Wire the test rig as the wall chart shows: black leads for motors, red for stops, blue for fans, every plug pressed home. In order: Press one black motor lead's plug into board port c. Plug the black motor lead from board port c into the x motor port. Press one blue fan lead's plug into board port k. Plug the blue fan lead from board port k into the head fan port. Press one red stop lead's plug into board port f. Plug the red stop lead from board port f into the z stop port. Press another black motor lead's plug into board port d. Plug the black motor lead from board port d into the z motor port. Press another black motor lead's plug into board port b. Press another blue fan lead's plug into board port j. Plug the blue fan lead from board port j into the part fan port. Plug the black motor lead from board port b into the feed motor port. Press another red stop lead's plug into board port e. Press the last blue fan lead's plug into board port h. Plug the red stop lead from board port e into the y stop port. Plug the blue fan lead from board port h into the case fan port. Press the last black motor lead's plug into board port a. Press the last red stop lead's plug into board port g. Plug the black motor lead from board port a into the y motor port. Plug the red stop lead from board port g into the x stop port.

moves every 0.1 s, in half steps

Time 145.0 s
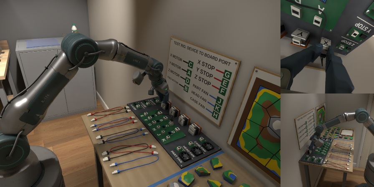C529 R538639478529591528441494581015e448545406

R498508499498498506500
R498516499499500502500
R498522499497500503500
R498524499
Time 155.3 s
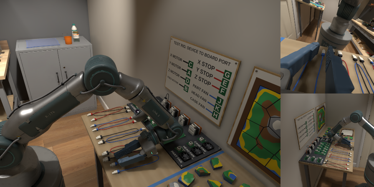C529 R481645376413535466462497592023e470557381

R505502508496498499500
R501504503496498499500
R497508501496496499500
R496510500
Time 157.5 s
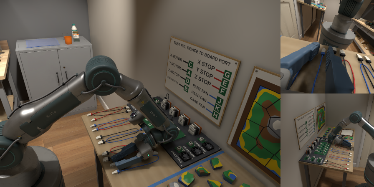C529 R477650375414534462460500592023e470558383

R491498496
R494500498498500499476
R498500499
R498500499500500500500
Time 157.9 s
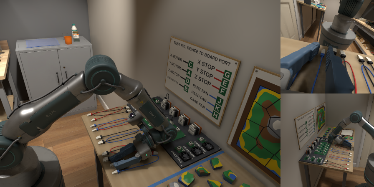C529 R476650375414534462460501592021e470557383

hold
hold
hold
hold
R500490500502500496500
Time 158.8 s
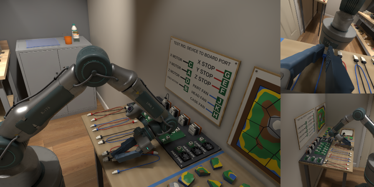C529 R479644376420549465460500592009e464550382

R530466517523500458500
R538468523524500454500
R543472527524500452500
R548476530526500452500
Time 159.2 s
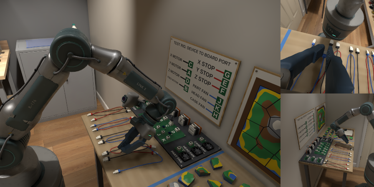C529 R486639381438574474459498591009e451537378

R553478534525498452500
R561482537525498454500
R565484539525498453500
R570486543525498452500
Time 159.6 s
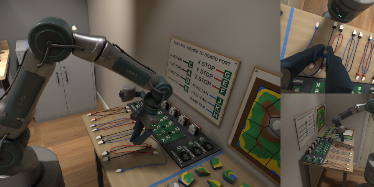C529 R500636390470595490457496590009e440529375

R574488546524496450500
R580492549522496450500
R585496553525498451500
R590500554523498451500
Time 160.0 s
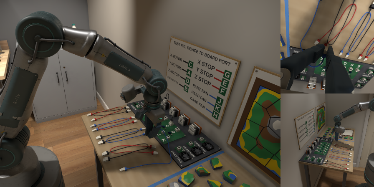C529 R515635399499600504454496588009e434526374

R589504554521498454500
R577510550518498457500
R565518540515500464500
R545524527509500477500
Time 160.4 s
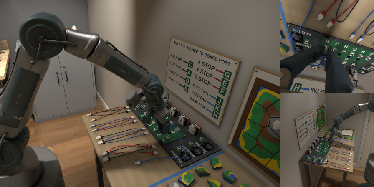C529 R533637410530594517452500588009e435526375

R525528517504500489500
R510522508
R501514503
R498506499
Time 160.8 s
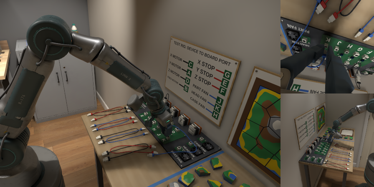C529 R535642411533593518452500588009e438528376

R498506499
hold
R496502498
hold
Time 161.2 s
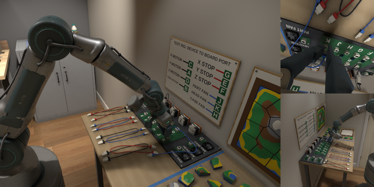C529 R535643411533593518452500588009e439529377

hold
hold
R498502499503498499500
R499506497506498497500
R499508497
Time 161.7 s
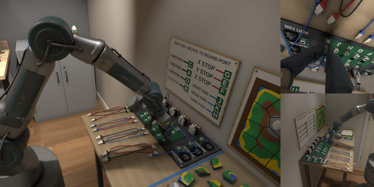C529 R535644411533592520451499587009e439529376

R499506497
R498506499
R498504499
R498504499
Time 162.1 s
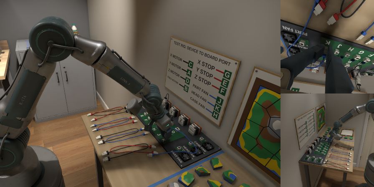C529 R535646411534592521451498587009e440529376

R498504499
R498506499
R498504499
R498506499
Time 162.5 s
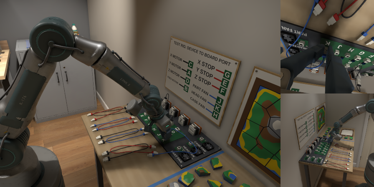C529 R535646411534592521451499587009e440529376

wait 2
R498512499
R498518499498500503500
R498526499
R500534500497500505500
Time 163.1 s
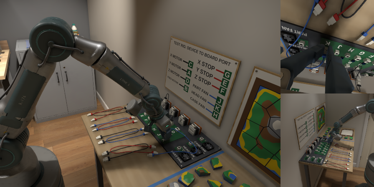C529 R535646411535592521451499587009e441530376

R500536500
R500538500498500508500
hold
R498540499
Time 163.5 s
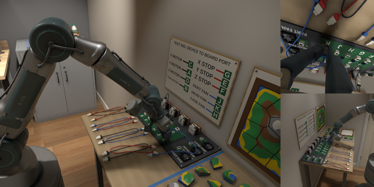C529 R535646411534591521451499587009e441530377

hold
R498538499
hold
hold
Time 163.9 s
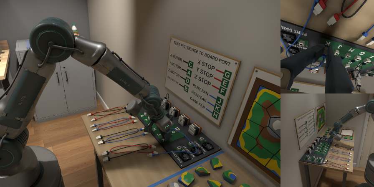C529 R535647411535591521451499587009e441530377

R498516499497502505500
R498500499498502503500
R498500499501508505500
R499502502505514503500
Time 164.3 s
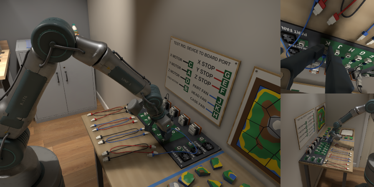C529 R535646411533592520453498588009e441530377

R496508502503512502500
R496512500502502501500
R496514500501490503500
R496516498501484503500
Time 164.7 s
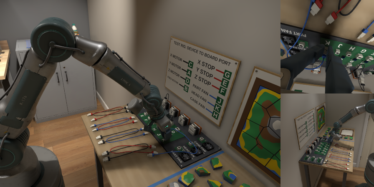C529 R536646411534592521455496589009e441530376

hold
R496518500498500503500
R497518501
R497520501497502505500
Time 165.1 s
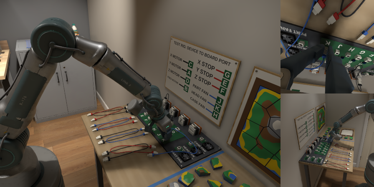C529 R535647411534592522452497588009e441530376

R497528501499502506500
R497534501499500506500
R497538501499500506500
R497540501498500508500
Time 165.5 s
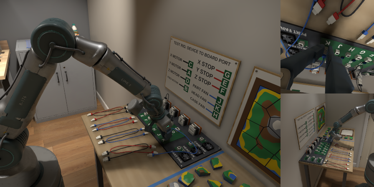C529 R536647411534592521452497588009e442530377

hold
hold
R498528499
hold
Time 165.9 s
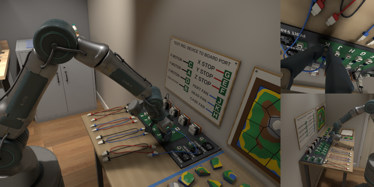C529 R535648411532592521452497588010e443531377

hold
R498512499
R499498497499500502500
R499496497
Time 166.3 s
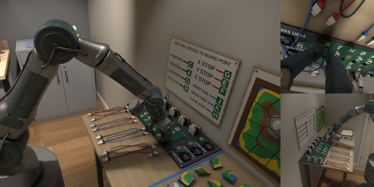C529 R535648411531593520452496588010e442531377

R499494497500500500510
R497496498500500500505
hold
R497496501
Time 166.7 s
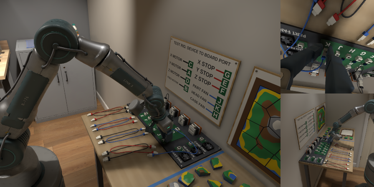C529 R535648411531593521452496588015e442531377

hold
R497494501
hold
R498494499
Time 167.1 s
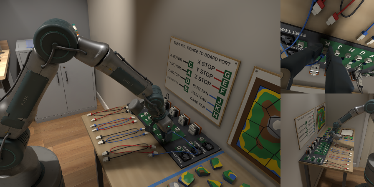C529 R535647411531593521452496588015e442530377

hold
R499498497500500500493
R499498497500500500493
R498498499500500500493
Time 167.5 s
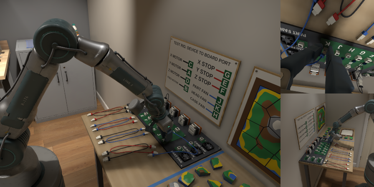C529 R535647411531593520452496588015e442530377

hold
R498498499500500500495
R498498499500500500495
R498498499500500500495
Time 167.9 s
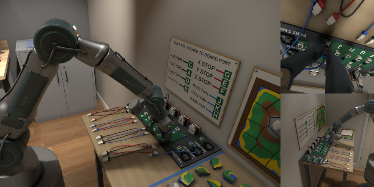C529 R535647411531593520452496588010e442530377

hold
R498500499
R498504499
R498510499499500502500
R498514499
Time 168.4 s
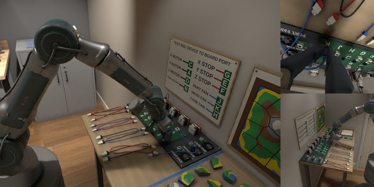C529 R535648411531593520452497588010e442531377

R498518499498500503500
R498522499
hold
R498522499500500504500
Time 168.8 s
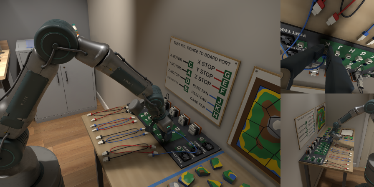C529 R536648411531593520452497588010e443531377

hold
hold
R498516499
R499514497
R501520498497500505500
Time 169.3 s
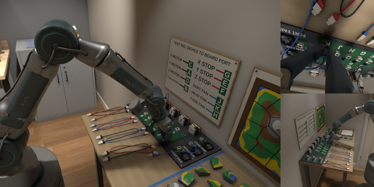C529 R536648411530593520452497588010e443531377

R501528498497500505500
R500534500
R500536500499500506500
hold
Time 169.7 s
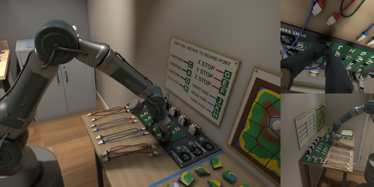C529 R536648411530594519453498588010e444532377

hold
hold
R501524498
R499518497
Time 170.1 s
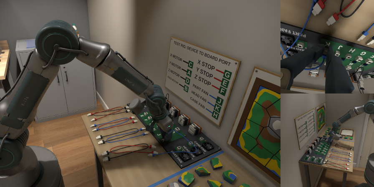C529 R536648411529594518453497588010e444532377

R501524498496500507500
R501534498
R501540498497500505500
R500542500
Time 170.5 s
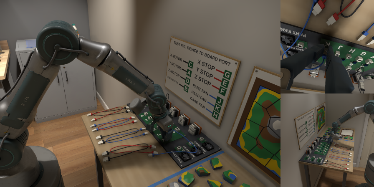C529 R536648411528594517453498588010e444532378

R501544498
R501544498498500508500
hold
hold
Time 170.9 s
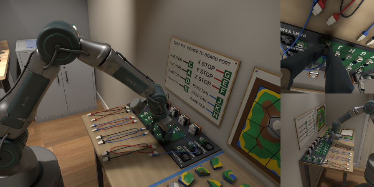C529 R536648411528595517453498588010e445532378

R501542498
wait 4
R501530498
R501518498
R501508498
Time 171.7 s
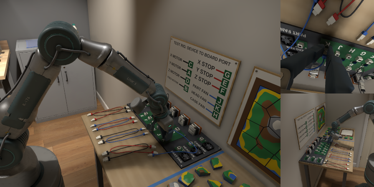C529 R536648411526595517453498588010e444532378

R501498498
R501492498
R498486499
R494484499
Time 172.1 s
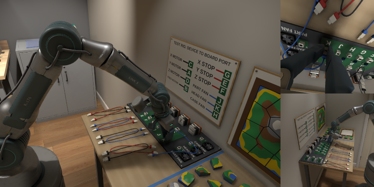C529 R536647411525595516453497588010e444532378

hold
R498496499
hold
hold
hold
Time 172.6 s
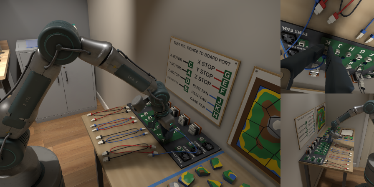C529 R536646411525595516453497588010e444532378

R498492499
R497484498501500498500
R494474499502498492500
R490466497502498485500
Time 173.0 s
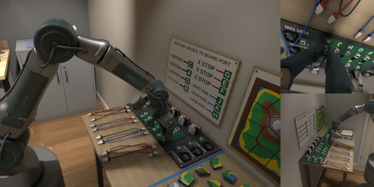C529 R535643411528594517452498588010e441530377

R485464494
R479466488499500497500
R466472474495498513500
R449476460490498526500
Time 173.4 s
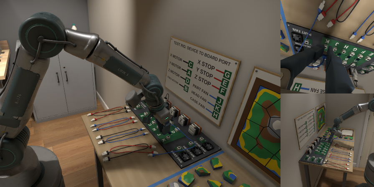C529 R530636408526595516451499587010e435526375

R434482442485498538500
R427488428480500544500
R426494420477498547500
R428500417475498551500
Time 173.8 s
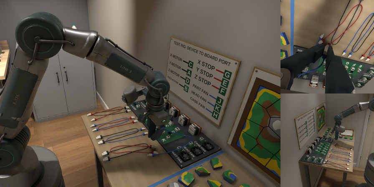C529 R518634395501600505451496587010e435526372

R431504418473498550500
R436506422471500549500
R441510427470498548500
R444512433472498548500
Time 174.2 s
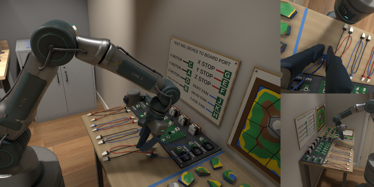C529 R504636378464592484452496587010e443530372

R446514440472500548500
R450516447471500548500
R452520455470500547500
R456522460470498546500
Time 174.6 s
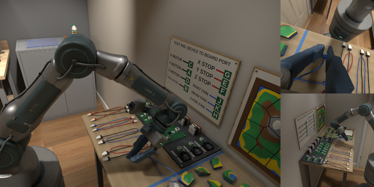C529 R494640368437571468453498588010e455540374

R460526467470498546500
R466528474472500544500
R473530482476500539500
R480528487482498531500
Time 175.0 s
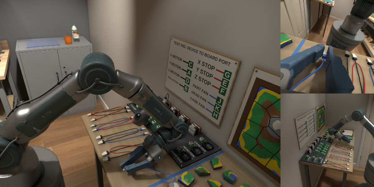C529 R488646363420542457453501588010e468554377

R487524491489498521500
R493518496494500511500
R496512498
R498506499
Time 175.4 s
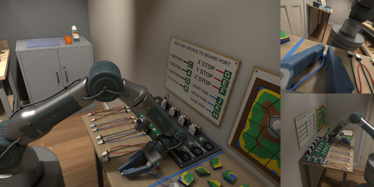C529 R487649362417534455452501588010e473561378

R498502499
hold
hold
hold
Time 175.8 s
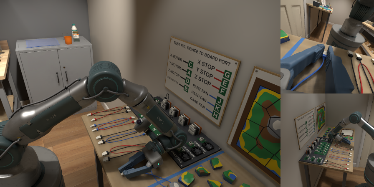C529 R487650362418535455452501588010e474561378

R498498499500500500510
R498498499500500500506
hold
hold
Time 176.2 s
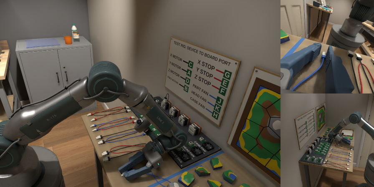C529 R487650362418534455452501588016e474561378

R497498501
R496498503
R498494504
R504488502
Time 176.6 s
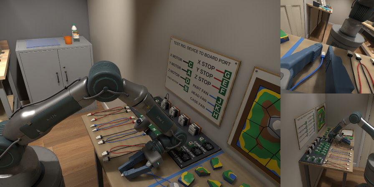C529 R487649363418534455452501588016e474561378

R511480501500500500513
R512478502
R512478504
R507482504
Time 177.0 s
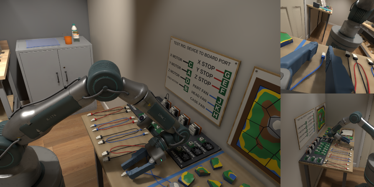C529 R490646364417534455452501588029e473560378

R504488505
hold
hold
hold
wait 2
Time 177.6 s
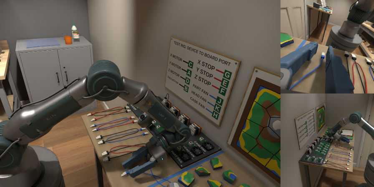C529 R490645364417534455452501588029e473560379

R498498499504498502487
R502500501514494503500
R505504503520492506500
R502506501518494505500
